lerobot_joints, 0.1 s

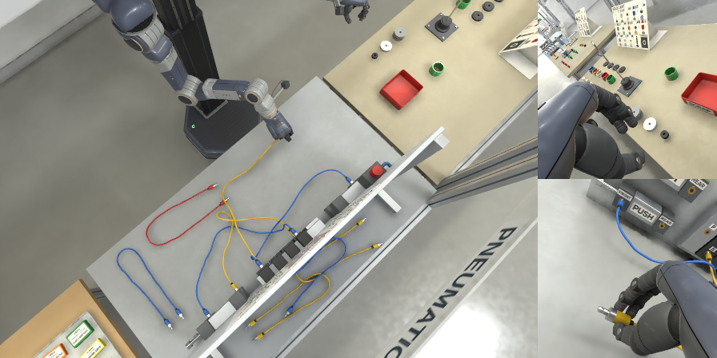R joints -21 21 -10 90 -14 -75 40, 524 -3 951, 5 14 -99, 99 -11 3, 10, tips 15 34 124, 24 58 126, 6 60 125, -10 43 56, -22 41 51. L joints 88 98 -100 121 42 -82 106, 408 458 1112, 17 14 -98, -44 -87 -21, 27, tips 15 -26 125, 23 -68 126, 6 -68 125, -10 -40 66, -21 -39 59. Torso joints 692. Base. Camera 840 -382 2173, -17 16 -97, 68 74 0
{"right_j1.pos": -20.9, "right_j2.pos": 21.2, "right_j3.pos": -10.2, "right_j4.pos": 90.0, "right_j5.pos": -14.1, "right_j6.pos": -75.2, "right_j7.pos": 39.7, "right_grip.pos": 10, "right_thumb_x.pos": 14.8, "right_thumb_y.pos": 34.3, "right_thumb_z.pos": 124.3, "right_index_x.pos": 24.3, "right_index_y.pos": 58.1, "right_index_z.pos": 125.9, "right_middle_x.pos": 6.0, "right_middle_y.pos": 59.6, "right_middle_z.pos": 125.3, "right_ring_x.pos": -10.1, "right_ring_y.pos": 42.6, "right_ring_z.pos": 55.8, "right_little_x.pos": -21.8, "right_little_y.pos": 41.5, "right_little_z.pos": 50.9, "left_j1.pos": 88.2, "left_j2.pos": 97.7, "left_j3.pos": -100.1, "left_j4.pos": 121.2, "left_j5.pos": 41.5, "left_j6.pos": -81.8, "left_j7.pos": 106.1, "left_grip.pos": 28, "left_thumb_x.pos": 15.1, "left_thumb_y.pos": -25.9, "left_thumb_z.pos": 124.6, "left_index_x.pos": 23.4, "left_index_y.pos": -68.1, "left_index_z.pos": 125.6, "left_middle_x.pos": 6.5, "left_middle_y.pos": -68.2, "left_middle_z.pos": 125.3, "left_ring_x.pos": -9.5, "left_ring_y.pos": -40.2, "left_ring_z.pos": 66.1, "left_little_x.pos": -21.2, "left_little_y.pos": -39.1, "left_little_z.pos": 59.4, "t1.pos": 692.1, "forward.pos": 0.0, "left.pos": 0.0, "turn_left.pos": 0.0}

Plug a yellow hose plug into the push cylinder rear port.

{"right_j1.pos": -20.8, "right_j2.pos": 21.5, "right_j3.pos": -10.2, "right_j4.pos": 89.5, "right_j5.pos": -13.9, "right_j6.pos": -75.1, "right_j7.pos": 39.6, "right_grip.pos": 0, "right_thumb_x.pos": 17.6, "right_thumb_y.pos": 51.8, "right_thumb_z.pos": 118.2, "right_index_x.pos": 22.3, "right_index_y.pos": 47.0, "right_index_z.pos": 121.9, "right_middle_x.pos": 5.5, "right_middle_y.pos": 50.7, "right_middle_z.pos": 121.3, "right_ring_x.pos": -10.6, "right_ring_y.pos": 42.2, "right_ring_z.pos": 56.2, "right_little_x.pos": -21.4, "right_little_y.pos": 41.5, "right_little_z.pos": 50.9, "left_j1.pos": 87.8, "left_j2.pos": 97.6, "left_j3.pos": -100.2, "left_j4.pos": 120.8, "left_j5.pos": 41.6, "left_j6.pos": -81.9, "left_j7.pos": 106.1, "left_grip.pos": 28, "left_thumb_x.pos": 15.0, "left_thumb_y.pos": -26.0, "left_thumb_z.pos": 124.6, "left_index_x.pos": 23.4, "left_index_y.pos": -68.8, "left_index_z.pos": 125.6, "left_middle_x.pos": 6.5, "left_middle_y.pos": -68.2, "left_middle_z.pos": 125.3, "left_ring_x.pos": -9.6, "left_ring_y.pos": -40.5, "left_ring_z.pos": 66.0, "left_little_x.pos": -20.9, "left_little_y.pos": -39.3, "left_little_z.pos": 59.2, "t1.pos": 692.1, "forward.pos": 5.0, "left.pos": 0.0, "turn_left.pos": 0.0}
